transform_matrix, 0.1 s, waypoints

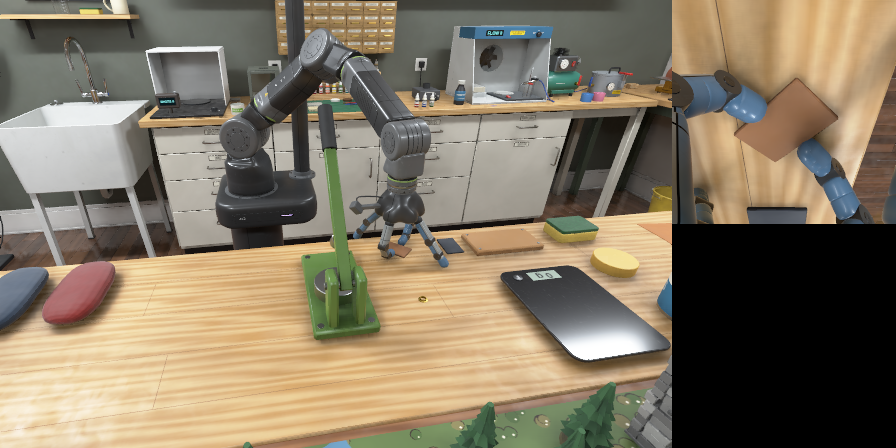R 463 327 -1, 0 1 -100, -71 71 0, 35, tips 0 -26 132, 102 0 138, 0 25 132, -109 0 134. Camera 1131 76 456, -86 15 -49, 17 99 0
matrix: -0.705 -0.709 0.005 0.463 -0.709 0.705 0.008 0.327 -0.009 0.002 -1.000 -0.001; gripper: 0.035; thumb: 0.000 -0.026 0.132; index: 0.102 0.000 0.138; middle: 0.000 0.025 0.132; ring: -0.109 0.000 0.134

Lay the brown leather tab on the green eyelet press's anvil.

matrix: -0.703 -0.711 0.015 0.463 -0.711 0.703 0.010 0.326 -0.018 -0.004 -1.000 0.001; gripper: 0.020; thumb: 0.000 -0.024 0.130; index: 0.095 0.000 0.142; middle: 0.000 0.020 0.130; ring: -0.105 0.000 0.137
